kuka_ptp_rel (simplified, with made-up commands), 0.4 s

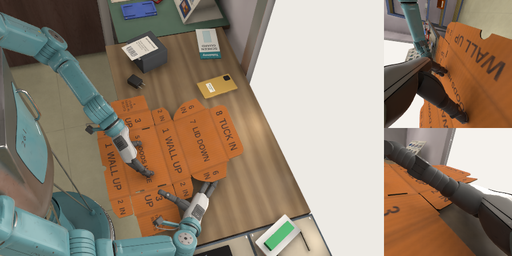R joints 26 11 -2 52 80 -56 -61, 525 -154 764, 3 57 -82, 83 45 34, 96, tips 122 2 32, 25 140 101, 4 153 102. L joints 33 28 -73 106 14 -40 -19, 405 -1 814, 57 -1 -82, -4 100 -4, 96, tips 13 14 122, 20 -106 124, 4 -107 125. Torso joints 356. Base. Camera 330 -554 1883, 21 49 -84, 95 -29 6

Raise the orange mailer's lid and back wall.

R: PTP_REL {A1 1.73, A2 -1.21, A3 -2.71, A4 2.90, A5 -1.47, A6 -4.58, A7 11.15}
R: SET_index({index_x 5.6, index_y 7.7, index_z -8.0})
L: PTP_REL {A1 -0.26, A2 -0.14, A3 -0.05, A4 -0.62, A5 -0.17, A6 0.53, A7 -0.05}
L: GRIP(93.7)
L: SET_thumb({thumb_x 1.4, thumb_y -0.8, thumb_z 0.3})
